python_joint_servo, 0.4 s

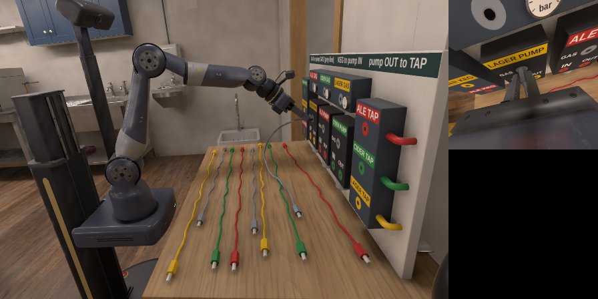R joints -15 29 71 -23 33 31, 690 122 185, 76 -2 -65, -3 -100 0, 16. Torso joints 352. Base. Camera 491 -758 404, -10 94 -34, 99 7 -10
arm.servo_j([-0.267, 0.506, 1.244, -0.409, 0.583, 0.543])
arm.gripper.move(0.016)
torso.move(0.352)
base.move(0.000, 0.000, 0.000)

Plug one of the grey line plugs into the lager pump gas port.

arm.servo_j([-0.271, 0.500, 1.257, -0.433, 0.569, 0.566])
arm.gripper.move(0.031)
